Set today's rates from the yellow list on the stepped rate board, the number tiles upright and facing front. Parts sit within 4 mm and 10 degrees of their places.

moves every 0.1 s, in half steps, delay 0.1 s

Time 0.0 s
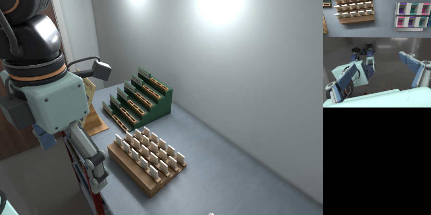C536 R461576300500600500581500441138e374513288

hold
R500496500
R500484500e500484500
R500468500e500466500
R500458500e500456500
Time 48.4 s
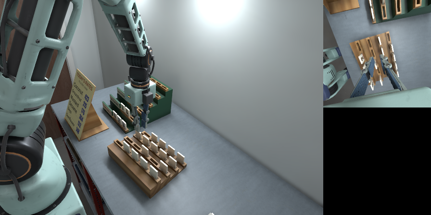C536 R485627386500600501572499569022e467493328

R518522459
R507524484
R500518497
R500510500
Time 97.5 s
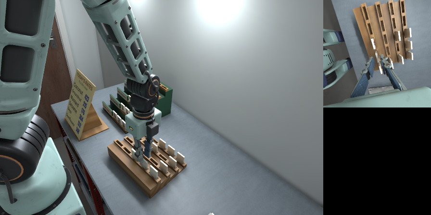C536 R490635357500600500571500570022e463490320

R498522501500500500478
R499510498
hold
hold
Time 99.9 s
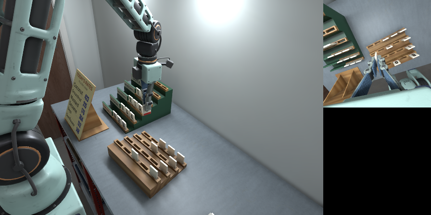C536 R490610404500600499539500408005e458493340

R500498580502592499500e507526553
R499500578500592500500e506528555
R500502580500592500500e501532558
R500504585500590497500e496538565
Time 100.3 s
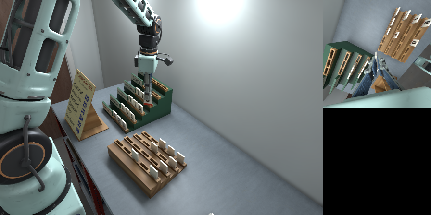C536 R490610422499600499471499404005e459499353

R500508588500586497500
R498516587502566499500
R501522577502540499500
R501524548502520499500
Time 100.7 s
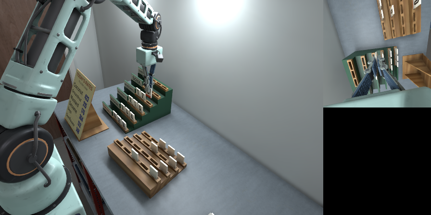C536 R490611438500600499428499431005e458507364

R501522520
R500514503503500500500
R500510500
R500506500
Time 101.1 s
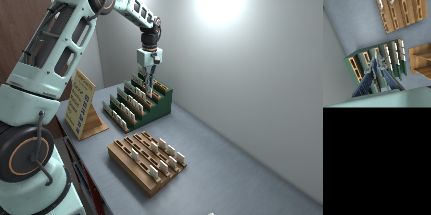C536 R490616445500600500422500438005e459513370

R502504499
hold
hold
hold
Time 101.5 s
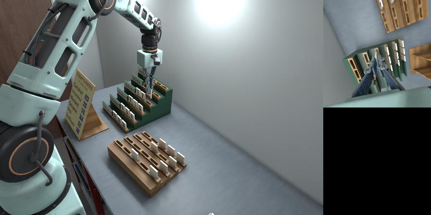C536 R490617445500600500422500438005e459513370

R496518498
R495536497
R497544497
R500540500
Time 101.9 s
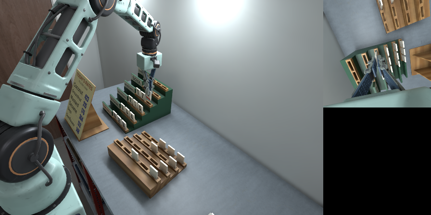C536 R489621445500600500422500437005e459514371

R500532500
R499526498
R499520498
R499514498500500500516
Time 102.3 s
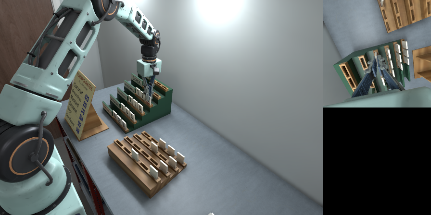C536 R489629445500600500422500438005e460517373

hold
hold
R501498502
hold
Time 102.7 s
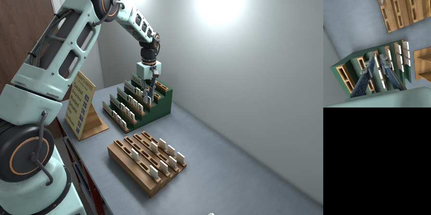C536 R489630444500600500422500438022e460517373

R500488500
R502472499
R502446490499498498500
R505432478
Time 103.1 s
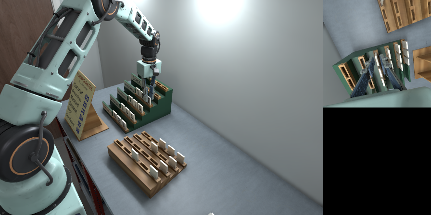C536 R489626444500600500422500437022e459514371

R511438450496498498500
R518458421495498497500
R520478404493496495500
R519490400493496495500
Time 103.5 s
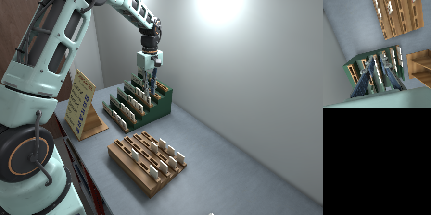C536 R492614431503600498423501436022e456503360

R522500397493496495500
R523506399495498497500
R523512399495498497500
R522514400493496495500
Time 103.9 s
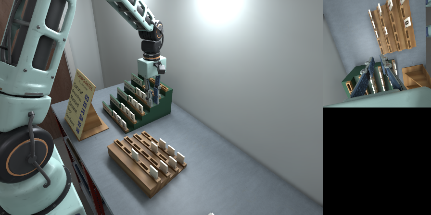C536 R496614411506600495425501434022e455497351

R522518400492496496500
R520520401493496495500
R522522400493498495500
R522524400495498497500
